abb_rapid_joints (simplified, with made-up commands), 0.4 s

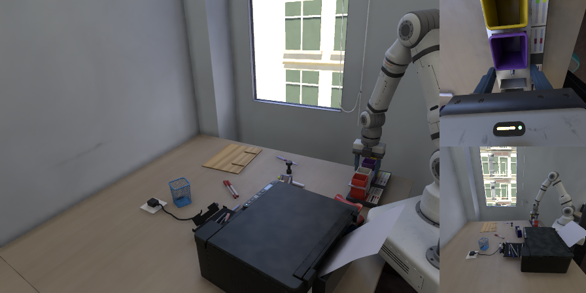R joints 4 28 131 0 20 47, 446 -26 85, 0 0 -100, -77 -64 0, 65. Torso joints 485. Base. Camera -523 786 785, 88 -19 -43, -26 -96 -9
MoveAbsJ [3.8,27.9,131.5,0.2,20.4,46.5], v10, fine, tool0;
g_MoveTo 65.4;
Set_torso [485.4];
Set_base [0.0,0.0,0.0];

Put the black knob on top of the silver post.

g_MoveTo 80.8;
